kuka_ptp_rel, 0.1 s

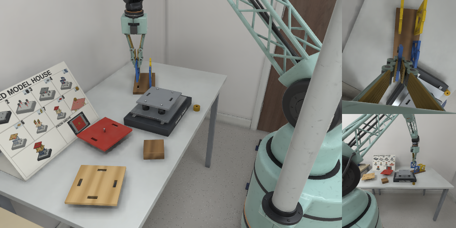R joints 6 49 81 0 49 37, 940 -101 168, 2 -1 -100, -69 -73 -1, 6. Torso joints 111. Base. Camera -131 674 722, 60 -57 -55, -69 -73 1

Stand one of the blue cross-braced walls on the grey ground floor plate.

PTP_REL {A1 -0.36, A2 -2.09, A3 2.35, A4 -0.05, A5 -0.31, A6 2.26}
GRIP(0.3)
